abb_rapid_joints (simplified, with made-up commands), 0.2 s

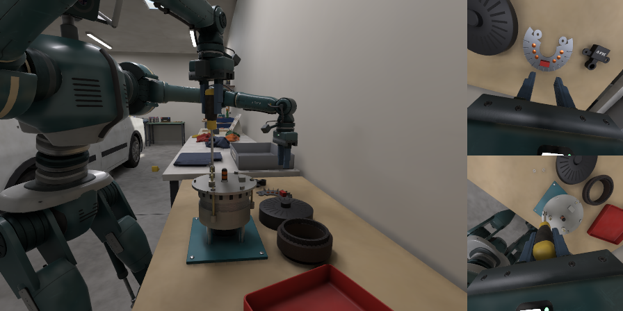R joints 116 5 -95 87 -63 89 9, 391 59 330, -1 1 -100, 95 -31 -1, 29. L joints 86 43 -95 64 -89 82 -132, 574 339 133, 0 0 -100, -46 89 0, 38. Torso joints 403. Base. Camera 595 -518 327, -24 95 -19, 97 24 0
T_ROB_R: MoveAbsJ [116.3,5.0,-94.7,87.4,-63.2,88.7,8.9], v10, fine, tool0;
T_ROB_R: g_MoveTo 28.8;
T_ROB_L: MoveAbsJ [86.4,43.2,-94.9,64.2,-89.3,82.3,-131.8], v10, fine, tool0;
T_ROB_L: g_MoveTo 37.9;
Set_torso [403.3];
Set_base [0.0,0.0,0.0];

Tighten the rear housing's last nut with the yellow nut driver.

T_ROB_R: MoveAbsJ [119.5,4.7,-98.5,87.6,-59.7,85.9,35.3], v80, fine, tool0;
T_ROB_R: g_MoveTo 0.0;
T_ROB_L: MoveAbsJ [86.4,43.2,-94.9,64.2,-89.3,82.2,-131.8], v10, fine, tool0;
